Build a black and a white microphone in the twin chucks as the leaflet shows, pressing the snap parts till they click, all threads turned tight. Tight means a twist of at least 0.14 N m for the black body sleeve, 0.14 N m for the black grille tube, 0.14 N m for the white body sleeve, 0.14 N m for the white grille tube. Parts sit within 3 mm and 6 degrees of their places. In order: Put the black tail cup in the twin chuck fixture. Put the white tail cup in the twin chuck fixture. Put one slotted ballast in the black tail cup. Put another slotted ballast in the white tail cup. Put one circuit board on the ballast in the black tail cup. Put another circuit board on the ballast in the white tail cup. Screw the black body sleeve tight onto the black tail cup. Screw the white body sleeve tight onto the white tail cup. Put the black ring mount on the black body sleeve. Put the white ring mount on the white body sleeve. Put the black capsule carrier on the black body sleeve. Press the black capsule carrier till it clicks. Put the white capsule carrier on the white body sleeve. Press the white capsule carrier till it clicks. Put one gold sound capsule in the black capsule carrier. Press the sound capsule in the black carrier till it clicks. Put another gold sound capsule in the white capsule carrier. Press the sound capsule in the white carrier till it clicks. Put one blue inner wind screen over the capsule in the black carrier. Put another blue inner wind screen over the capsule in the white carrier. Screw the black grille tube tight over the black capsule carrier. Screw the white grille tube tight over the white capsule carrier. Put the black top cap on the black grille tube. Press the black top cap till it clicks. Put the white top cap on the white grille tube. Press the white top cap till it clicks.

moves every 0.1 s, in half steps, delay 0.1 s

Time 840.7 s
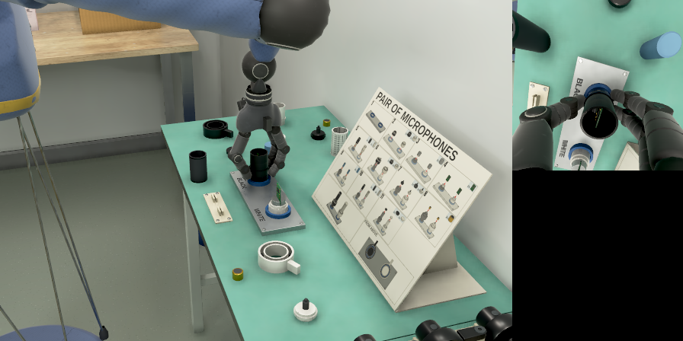C529 R501682587500600500587500549041t500468677i515531678m485531678e510558486

R498496500500428500500t500499500m500501500
R498496500500410498500e503480507
R498498500500404498500
R500496502500404500500
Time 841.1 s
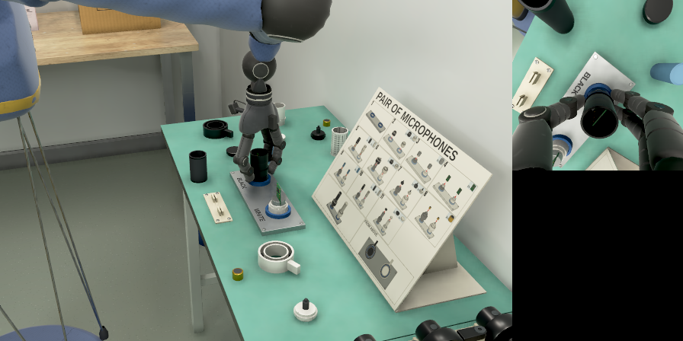C529 R501682586500600500549500587042t500467677i515532678m485532678e511553488

R500496500500404500500e502482502
R498496500500404500500
R498498502500402500500e503482507
R498498502500402500500
